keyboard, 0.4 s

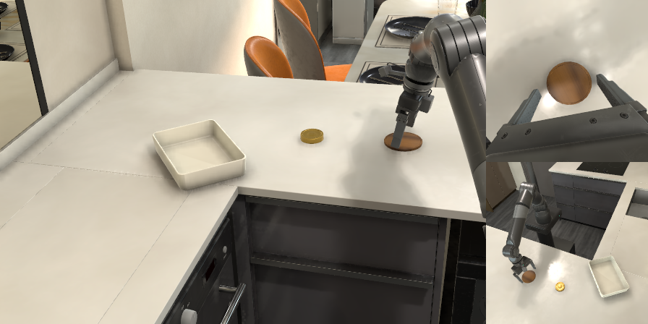R 341 818 1549, -18 98 9, 46 0 89, 110. Camera 850, -3 49 87, 100 7 0

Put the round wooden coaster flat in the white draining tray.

> d1 f1
